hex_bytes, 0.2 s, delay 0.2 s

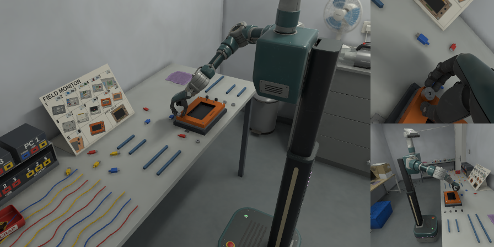R -43 846 1328, 0 100 1, -92 0 40, 24, tips 15 27 124, 24 67 126, 7 66 125, -10 39 63, -22 39 57. Base. Camera 1715, -1 57 82, 100 2 0

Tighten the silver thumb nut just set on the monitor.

7FC8067FF7FA7FC72CDE88038427F18038257F97FF8237F4800800800800800800800800800
